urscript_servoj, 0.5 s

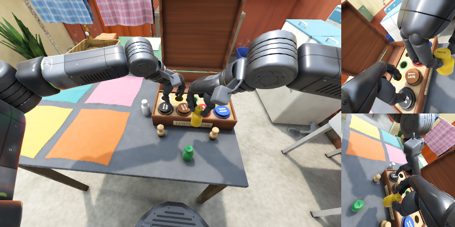R joints 112 43 -87 123 84 -64 37, 425 -53 972, 0 0 -100, 68 74 0, 17, tips 15 29 124, 24 61 125, 6 62 125, -10 43 56, -22 42 51. L joints 103 34 -88 104 74 -63 36, 522 32 928, 0 0 -100, -77 64 0, 44, tips 15 -16 125, 24 -76 126, 6 -75 125, -10 -40 66, -21 -39 59. Torso joints 202. Base. Head 5 42. Camera 143 7 1282, 64 6 -77, 9 -100 -1
servoj([1.9472, 0.7518, -1.5186, 2.1404, 1.4590, -1.1244, 0.6456]) # right
rq_move(209) # right
set_thumb([0.015, 0.029, 0.124]) # right
set_index([0.024, 0.061, 0.125]) # right
set_middle([0.006, 0.062, 0.125]) # right
set_ring([-0.010, 0.043, 0.056]) # right
set_little([-0.022, 0.042, 0.051]) # right
servoj([1.8024, 0.5878, -1.5391, 1.8233, 1.3002, -1.0915, 0.6285]) # left
rq_move(138) # left
set_thumb([0.015, -0.016, 0.125]) # left
set_index([0.024, -0.076, 0.126]) # left
set_middle([0.006, -0.075, 0.125]) # left
set_ring([-0.010, -0.040, 0.066]) # left
set_little([-0.021, -0.039, 0.059]) # left
set_torso([0.202])
set_base([0.000, 0.000, 0.0000])
set_head([0.0861, 0.7347])

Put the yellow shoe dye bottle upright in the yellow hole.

servoj([1.9414, 0.6014, -1.5407, 1.8763, 1.4569, -1.1121, 0.5855]) # right
rq_move(248) # right
set_thumb([0.016, 0.042, 0.120]) # right
set_index([0.023, 0.055, 0.123]) # right
set_middle([0.006, 0.055, 0.122]) # right
set_ring([-0.011, 0.042, 0.056]) # right
servoj([1.8044, 0.7494, -1.5431, 1.8578, 1.3260, -1.0816, 0.5769]) # left
rq_move(150) # left
set_thumb([0.015, -0.020, 0.124]) # left
set_index([0.024, -0.075, 0.125]) # left
set_middle([0.006, -0.074, 0.124]) # left
set_little([-0.021, -0.039, 0.060]) # left
set_base([0.000, 0.000, 0.0002])
